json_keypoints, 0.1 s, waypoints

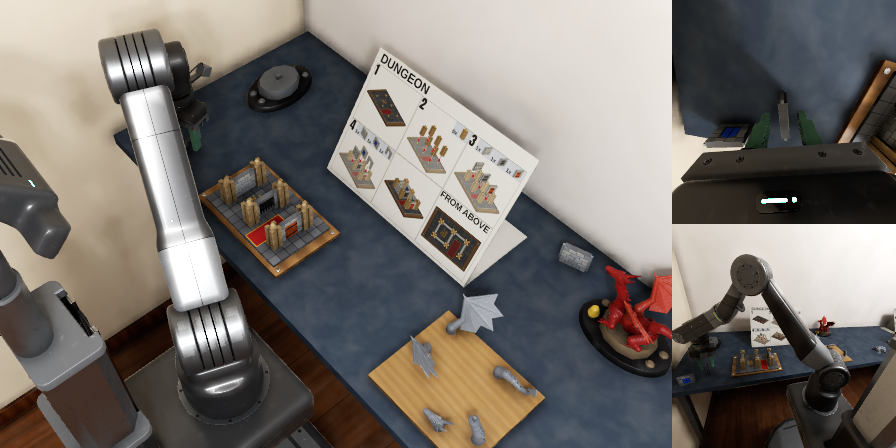R 343 520 47, 0 0 -100, 31 -95 0, 38. Base. Camera -191 -606 1271, 40 47 -79, 75 -66 -1
{"arm": {"points": [342.2, 520.0, 167.1, 333.4, 547.4, 47.0, 351.7, 492.0, 47.2]}, "base": [0.0, 0.0, 0.000]}

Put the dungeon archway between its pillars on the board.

{"arm": {"points": [342.7, 519.9, 157.1, 335.4, 542.3, 37.0, 349.8, 497.1, 37.1]}, "base": [0.0, 0.2, 0.000]}
